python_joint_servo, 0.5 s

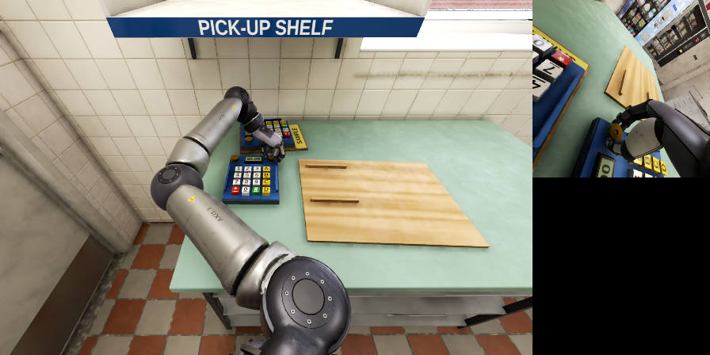R joints 93 13 -99 76 52 -95 83, 268 -559 40, 0 0 -100, -100 -4 0, 18, tips 13 24 104, 20 54 105, 5 54 105, -8 36 47. Torso joints 583. Base. Head -67 45. Camera 83 -77 459, 28 -65 -70, -92 -39 0
arm.servo_j([1.623, 0.234, -1.720, 1.329, 0.903, -1.661, 1.451])
arm.gripper.move(0.018)
arm.move_thumb(0.013, 0.024, 0.104)
arm.move_index(0.020, 0.054, 0.105)
arm.move_middle(0.005, 0.054, 0.105)
arm.move_ring(-0.008, 0.036, 0.047)
torso.move(0.583)
base.move(0.000, 0.000, 0.000)
head.move(-1.168, 0.778)

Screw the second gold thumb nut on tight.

arm.servo_j([1.637, 0.129, -1.703, 1.489, 0.917, -1.445, 1.181])
arm.gripper.move(0.027)
arm.move_thumb(0.013, 0.019, 0.104)
arm.move_index(0.020, 0.059, 0.105)
arm.move_middle(0.005, 0.059, 0.105)
arm.move_ring(-0.008, 0.035, 0.048)
